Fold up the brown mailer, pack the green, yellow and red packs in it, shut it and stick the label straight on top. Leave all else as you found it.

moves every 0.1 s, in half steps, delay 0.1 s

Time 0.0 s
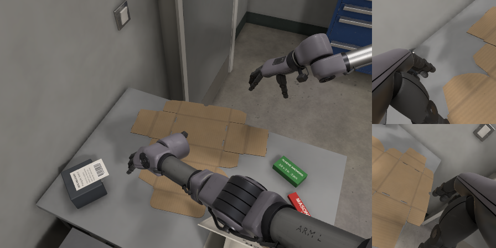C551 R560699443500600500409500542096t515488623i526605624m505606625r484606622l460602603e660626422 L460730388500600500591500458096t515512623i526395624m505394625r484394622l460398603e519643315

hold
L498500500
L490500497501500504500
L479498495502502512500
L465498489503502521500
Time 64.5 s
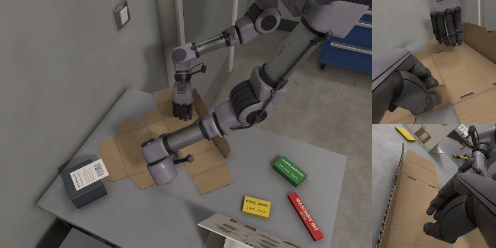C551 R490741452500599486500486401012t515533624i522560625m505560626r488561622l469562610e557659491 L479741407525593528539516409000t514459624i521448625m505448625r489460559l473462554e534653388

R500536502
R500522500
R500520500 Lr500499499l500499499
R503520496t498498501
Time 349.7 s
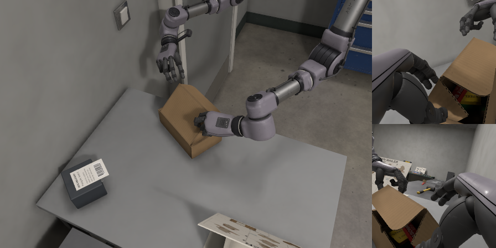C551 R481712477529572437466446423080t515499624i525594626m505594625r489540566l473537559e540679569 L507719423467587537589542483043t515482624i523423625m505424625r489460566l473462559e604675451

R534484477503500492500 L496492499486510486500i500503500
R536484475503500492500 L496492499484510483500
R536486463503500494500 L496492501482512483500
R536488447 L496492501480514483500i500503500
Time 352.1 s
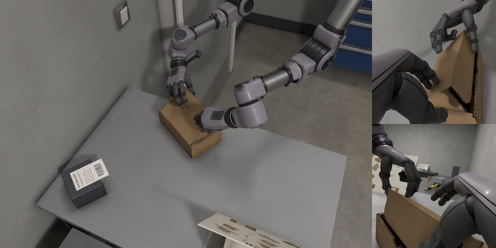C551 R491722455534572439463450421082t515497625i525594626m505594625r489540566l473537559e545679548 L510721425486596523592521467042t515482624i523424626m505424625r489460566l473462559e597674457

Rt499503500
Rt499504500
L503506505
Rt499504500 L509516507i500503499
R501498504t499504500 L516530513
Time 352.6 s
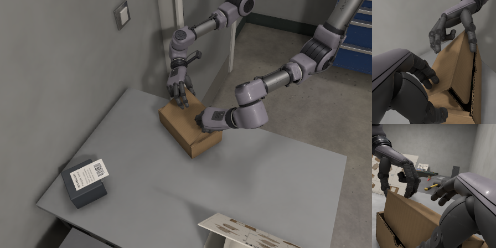C551 R491722455533572439463450421082t515497624i525594626m505594625r489540566l473537559e545679548 L510722425486596523592521467043t515482624i523423625m505424625r489460566l473462559e598675457

R510494516504500499500t499505500 L518538515500500498500
R518488529507500497500 L516540513i500504500
R521486536509500495500 L513536510i500504500
R521488536509500497500t501500500 L509528507i500500501
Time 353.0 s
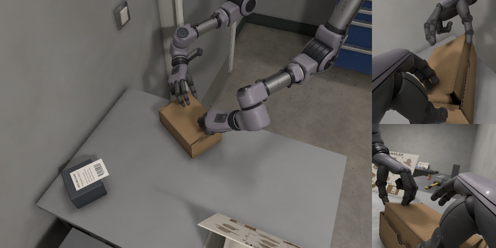C551 R493721458534573440463452420079t514501624i525594626m505594625r489540566l473537559e548680550 L513728427486596523592521467042t515482624i523426624m505423625r489460566l473462559e600676458

R515494521t501498500 L505522505i500498501m500502501
R507498507502498498500 L506522503
Rt500498500 L504520501i500499500
L504522501m500502501
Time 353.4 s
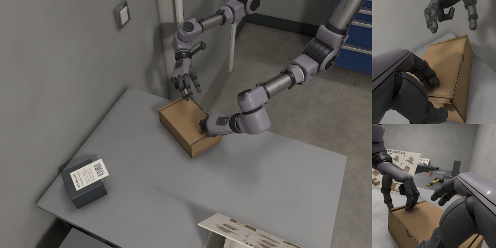C551 R496719463535575443462456419079t515501624i525594626m505594625r489540566l473537559e553680553 L514732428486596524592522467042t515482624i523425626m505424625r489460566l473462559e600676459

hold
hold
L508520499m500501503
hold
hold
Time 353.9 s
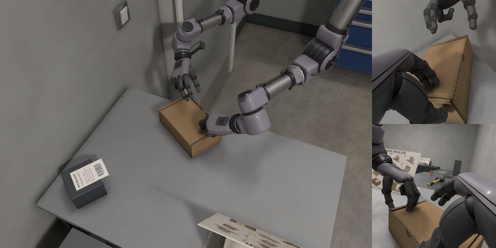C551 R496719462536575444463456418080t515499624i525594626m505594625r489540566l473537559e552680553 L514733428484596524591523466042t515482624i523425625m505425623r489460566l473462559e601676459

Lm500500504
hold
R504500501
Lm500500504
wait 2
Lm500499504
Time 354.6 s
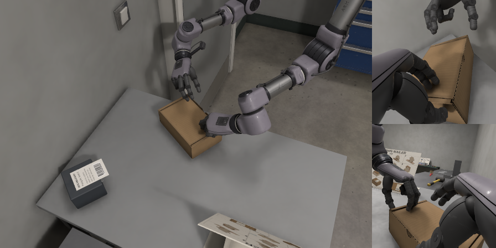C551 R496719462536575444463456418080t515499624i525594626m505594625r489540566l473537559e552680553 L514732428484596523591524466042t515482624i523425625m505425625r489460566l473462559e601676459

R501498506t500504500i500499500m500497500 L508518501
R502496512498498502500t500505500i500497500m500495500 L508510501
R503496519497496506500t500505500 L506504501
R503496523t500505500i500497500m500495500 L504498503
R503494523497496504500t500505500i500497500m500495500 L504486501m500500501
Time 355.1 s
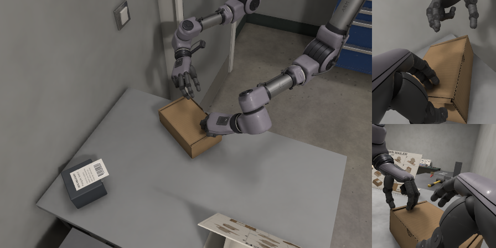C551 R496719464535575443464455418073t515504624i525592626m505590625r489540566l473537559e552681555 L514732428485596523591522466042t515482624i523425625m505424627r489460566l473462559e601676459

R503494521497496504500t500505500i500497500m500495500 L506468499m500501499
R503496519497496504500t500505500i500497500m500495500 L507454495m500501498
R503496519497496504500t500504500i500497500m500495500 L509452493m500500497
R503496521497496504500t500504500i500497500m500495500 L509456497501498508500t500497500i500504500m500508498
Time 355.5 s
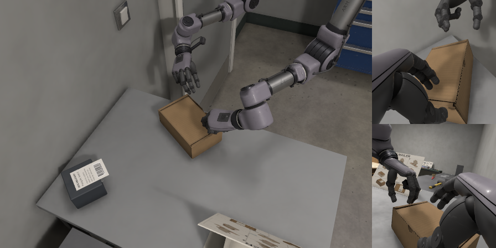C551 R497717469534575443468452418063t515509624i524589626m505585625r489540566l473537559e553681560 L516726427487596523592521467042t515482624i523425625m505425627r489460566l473462559e602677460

R503494521497496506500t500504500i500497500m500495500 L503460505501498522500t500496501i500505500
R505494521497496506500t500504500i500497500m500495500 L500468510501496535500i500505500m500506500
R507496521497494504500t500504500i500497500m500495500 L500476510500494538500t500496500i500505500m500502500
R505496519497494504500t500504500i500497500m500495500 L505482509502494539500t500498500i500501500
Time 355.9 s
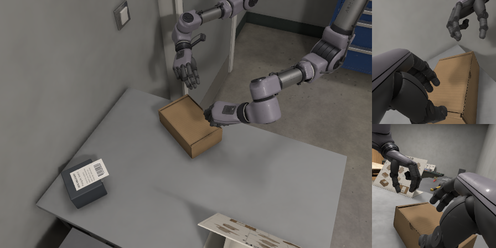C551 R497716473533575443472450418053t515514624i524585626m505578626r489540566l473537559e553681565 L516717428473594523589533468033t515479625i523429625m505432625r489460566l473462559e609679461

R505494519497494504500t500504500i500496500m500495500 L507484509502492539500t501492498i500504499m500504498r500500499
R507494519497496504500t500504500i500496500m500495500 L511488506502488537500t500499500i500501500m500501500r500500501
R507496521497496504500t500504500i500496500m500495500 L514490504502486537500t500497500m500501500r500500501
R505496519495494505500t500504500i500495500m500495500 L520492501502482537500t500492498i500504499m500504499r500500499l500500499
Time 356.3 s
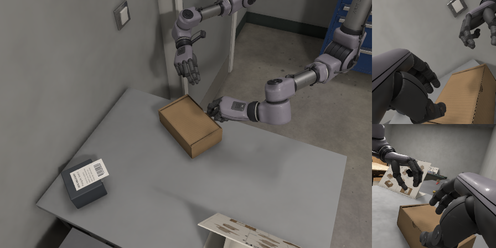C551 R499715477533575443477448418043t515518624i524581626m505572626r489540566l473537559e552681569 L516713430448583521579556474024t515473624i522433625m505434625r489460565l473462559e621681462

R507496517495494503500t500504500i499495500m500494500 L522492499503480533500t500499500i500501500m500499500r500501500l500501500
R507496519497494504500t500504500i499494500m500494500 L529498494503476531500i500499500r500501500
R507496519497494504500t500504500i499494500m500494500 L534504491504472527500t500505501r500500501l500500501
R507494517497494506500t500504500i499493500m500494500 L539520486505470523500
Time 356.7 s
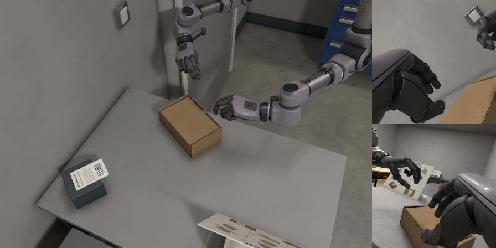C551 R500714481533574442481445419032t515523624i523575626m505565626r489540566l473537559e552681574 L520711429428568513566574485022t515471624i522434625m505434625r489461566l473463559e634681464

R507494517497496504500t500504500i499493500m500494500 L539540482505468517500
R506496513498496502500t500504500i499493500m500494500 L533544483504474511500
Rt500505500i499493500m500494500 L518526491
Rt500505500i499493500m500494500
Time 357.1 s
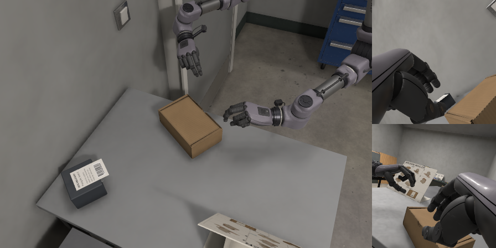C551 R502713485533574442486443419020t515527624i522566626m505558626r489540566l473537559e552680578 L528717425418558499558582501026t515474624i522432625m505433625r489460566l473462560e644679464

R500500498t500505500i499493500m500494500
Rt500505500i499493499
Rt500505500i499493499
Rt500505500i499493500 L500500500
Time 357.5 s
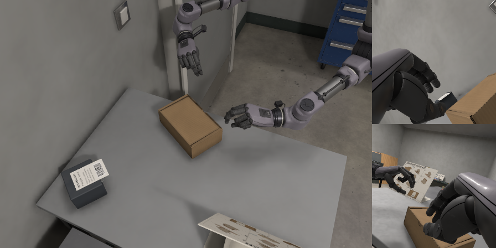C551 R502713485533574442486443419006t515533625i521558626m505551626r489540566l473537559e552680578 L528718425418557498557582501026t515474624i522432625m505433625r489460566l473462560e644679464

Rt500505500 B501502498
Rt500505500 B506506492
Rt500505500i500498499 B513513482
Rt500505498i500496498m500498498 B520521472
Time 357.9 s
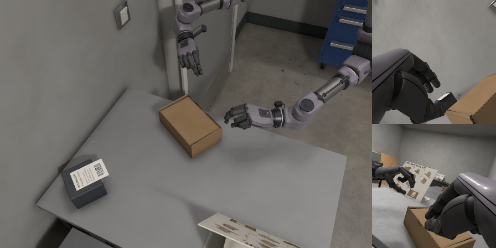C551 R501713485533574442485443419000t515539625i521552626m505551626r489540566l473537559e552680578 L527718425418557499557582501026t515474624i522432625m505433625r489460566l473462560e644679462

Rt501512496i499493497m500494497r500500498l500500498 B527527464
R500500498t502518492i499490496m500491495r500500497l500500497 B533533456
Rt501511496i499493498m500495498 B538538448
Rt501502499i500497499m500500499r500500497l500500498 B543543441
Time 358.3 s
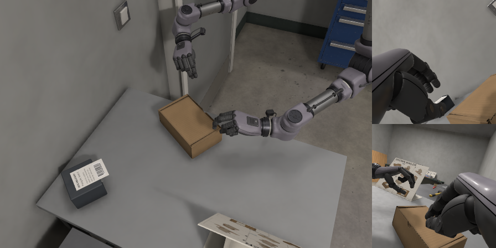C551 R495713480527574439478443421000t515542624i521551625m505548624r489540564l473537558e555680568 L515718418418557507557582495026t515474624i522432625m505433625r489460566l473462560e634679444

Rt500501499i500498499m500501500r500500497l500500498 B546545438
Rl500500498 B549547435
Rr500501498l500501498 B551549432
Rm500499500 B552550431
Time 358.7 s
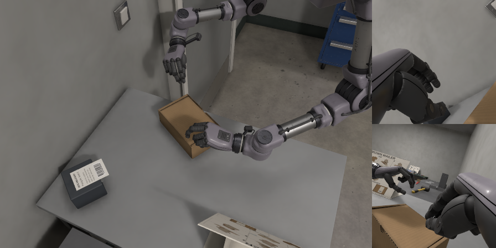C551 R483713474516574435464443426000t515541624i521551625m505549624r489540561l473537555e558680549 L492718409421557521555582485026t515474624i522432625m505433625r489460566l473462560e614679413

Rr500501500l500501500 B552549431
B550548432
B547545436
Ri500497499 B544543441
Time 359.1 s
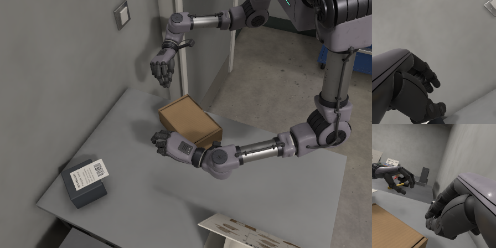C551 R469713469502574433450443435000t515541624i521551625m505549625r488541560l473538554e557680528 L464717404427557537551582474026t515474624i522432625m505433625r489460566l473462560e585679384

B539538448
B534534454
Rt501504499 B527528462
B520521471
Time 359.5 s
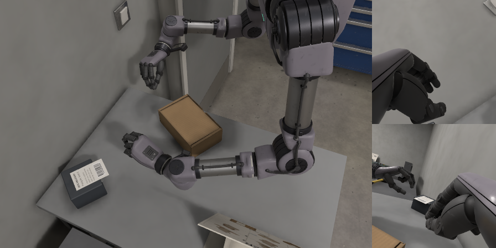C551 R457713467491574433440443444000t515541624i521551625m505549625r488541560l473539555e553680512 L442717404433557548546582467026t515474624i522432625m505433625r489460566l473462560e558679365

B514514480
B507507490
hold
hold
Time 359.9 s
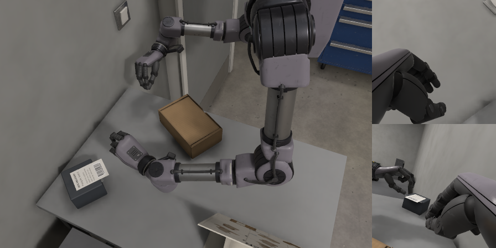C551 R452713468487574434437443448000t515541624i521551625m505549625r488541560l473539555e551680506 L433717405437557552544582464026t515474624i522432625m505433625r489460566l473462560e546679359

hold
hold
hold
hold
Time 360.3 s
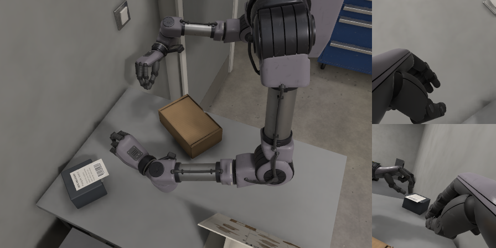C551 R452713468487574434437443448000t515541624i521551625m505549625r488541560l473539555e551680506 L433718405437557552544582464026t515474624i522432625m505433625r489460566l473462560e547679359

L486526486500502500500
L474552470
L469564463
L476562470
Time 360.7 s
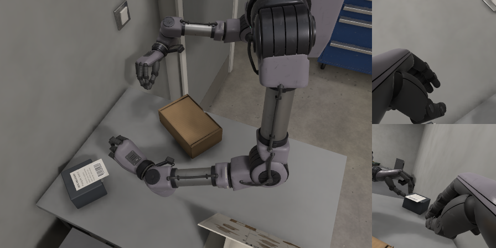C551 R452713468487574434437443448000t515541624i521551625m505549625r488541560l473539555e551680506 L431723402437557553544582463026t515474624i522432625m505433625r489460566l473462560e541679357

L486542484
L495516493
Rt500503499
Ri500498499
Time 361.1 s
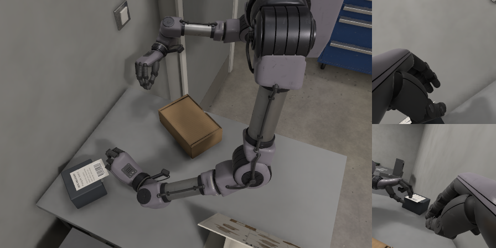C551 R452713468487574434437443448000t515541624i521551625m505549625r488541560l473539555e551680506 L427731398437557553544582464026t515474624i522432625m505433625r489460566l473462560e533678357

L498500500
L485504492
Ri500497499 L470508483
L461508478
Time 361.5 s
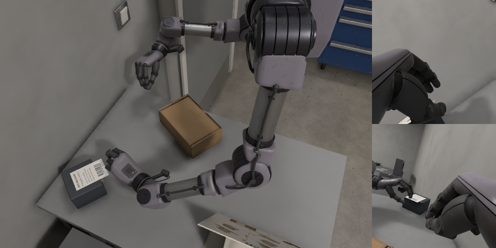C551 R453713468487574434437443448000t515541624i521551625m505549625r488541560l473539555e551680506 L427732398437557553544582463026t515474624i522432625m505433625r489460566l473462560e531678357

L461508478
L463508478
L465510480
L477506488
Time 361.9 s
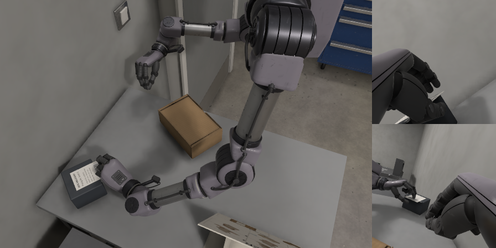C551 R452713468487574434437443448000t515541624i521551625m505549625r488541560l473539555e551680506 L419734393437557553544582463026t515474624i522432625m505433625r489460566l473462560e520676357

L491502495
hold
Lt500499500i500501500m500501500
Lt500496500i500504500m500505500
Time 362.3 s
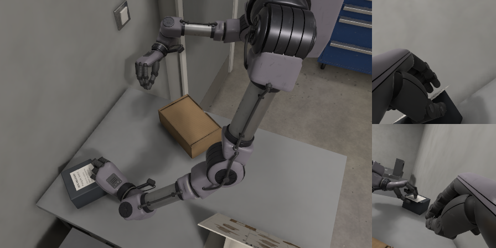C551 R452713468487574434437443448000t515541624i521551625m505549625r488541560l473539555e551680506 L416734391437557553544582463026t515474624i522432625m505433625r489460566l473462560e515675357

hold
Lt500496500i500504500m500505500
Lt500497500i500504500m500505500
Lt500497500i500504500m500505500
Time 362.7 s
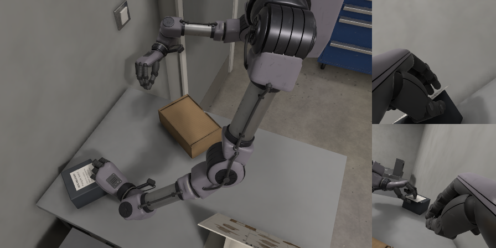C551 R452713468487574434437443448000t515541624i521551625m505549625r488541560l473539555e551680506 L416734391437557553544582463018t515470624i522436625m505438625r489460566l473462560e516675357

Lt500497500i500504500m500505500
Lt500497500i500505500m500505500
Lt500497500i500505500m500501500
Lt500496500i500505500
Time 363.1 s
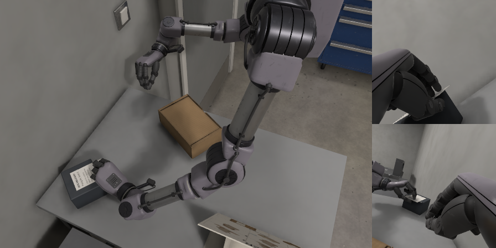C551 R452713468487574434437443448000t515541624i521551625m505549625r488541560l473539555e551680506 L416734391437557553544582463010t515467624i522441625m505443626r489460566l473462560e516675357

Li500505500m500499499
Lt500496501i500501500
Lt500496501
Lt500498499i500504499m500501500
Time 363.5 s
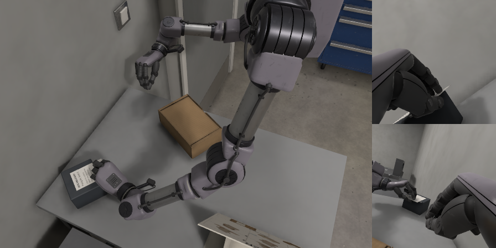C551 R452713468487574434437443448000t515541624i521551625m505549625r488541560l473539555e551680506 L416734391437557553544582463005t515463624i521444626m505442625r489460566l473462560e516675357

Lt501490496i499509497m500505498r500500498l500500498
Lt502483492i499514495m500509496r500500497
Lt502481492i499514495m500510496l500500497
Lr500500497
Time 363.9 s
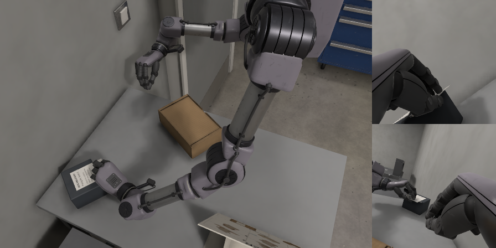C551 R452713468487574434437443448000t515541624i521551625m505549625r488541560l473539555e551680506 L416734391437557553544582463002t515461624i521445626m505443625r489460565l473462558e516675357

Li499513495r500500497l500500498
Ll500500498
Lr500500497l500500498
hold
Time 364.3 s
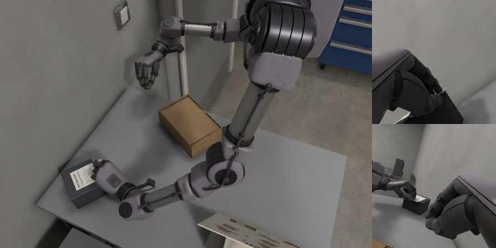C551 R452713468487574434437443448000t515541624i521551625m505549625r488541560l473539555e551680506 L416734391437556553543583464000t515460623i521446626m505444625r489460561l473462556e515675357

Lr500499497l500499498
hold
hold
L509502505r500499498l500499498
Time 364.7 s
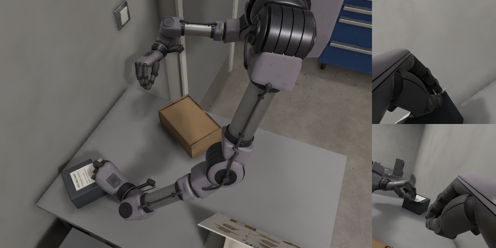C551 R452713468487574434437443448000t515541624i521551625m505549625r488541560l473539555e551680506 L416734391437556553543583464000t515460623i521446626m505444625r488459558l473461553e515675357

L517498511
L526496514
L528492514
L533476519
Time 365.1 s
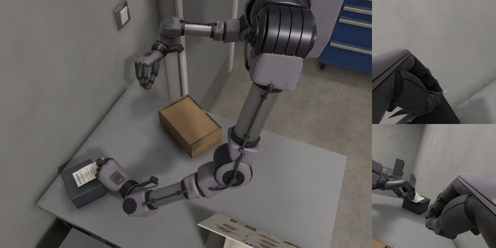C551 R452713468487574434437443448000t515541624i521551625m505549625r488541560l473539555e551680506 L419733393437557553544582463000t515458623i521448625m505446624r488458556l472461552e520676356

L541462524
L548454528
L546452527
L544452527
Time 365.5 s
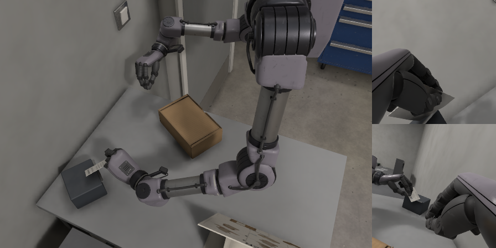C551 R452713468488574434437443448000t515541624i521551625m505549625r488541560l473539555e551680506 L428725398437558552544582463000t515457622i521448625m505446624r488458556l472461552e535678356

L544454527
L546456527
L543458525
L528472516
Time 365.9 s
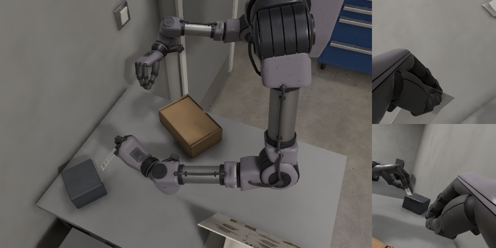C551 R452713468488574434437443448000t515541624i521551625m505549625r488541560l473539555e551680506 L437715404437558552544582463000t515457622i521448625m505446624r488458556l472461552e549678356

hold
hold
hold
L500500500 B499499501
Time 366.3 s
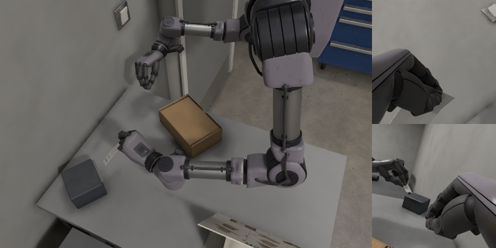C551 R452713468487574434437443448000t515541624i521551625m505549625r488541560l473539555e551680506 L440713405437557552544582463000t515457622i521448625m505446624r488458556l472461552e554678357

B496493510
Lt503487495i499511495m500507496r500499500l500499499 B489481525
B482467543
B477457556
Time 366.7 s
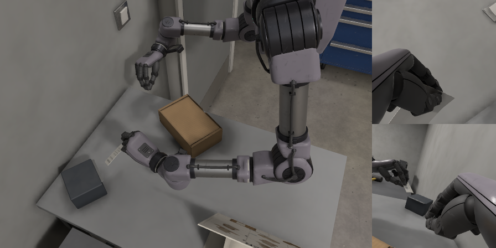C551 R454713467490574434439443445000t515541624i521551625m505549625r488541560l473539555e551680509 L444713404435557550546582465000t515458623i521448625m505447624r488458556l472460551e558678360

B474451564
B473448568
B474450565
B478457556
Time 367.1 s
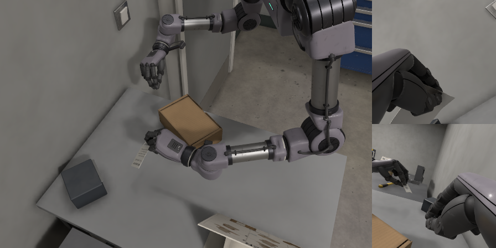C551 R461713468503574433451443434000t515541624i521551625m505549625r488541560l473539555e549680526 L464713404427557537551582474000t515458623i521448625m505447624r488457556l472460551e582678380

B483468543
B490483524
hold
hold
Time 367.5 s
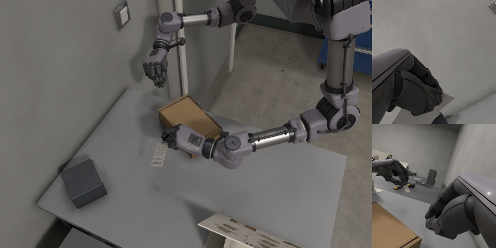C551 R465713470510574434458443429000t515541624i521551625m505549625r488541560l473539555e546680538 L474713406423557529554582480000t515458623i521448625m505447624r488457556l472460551e598678398

hold
hold
hold
hold
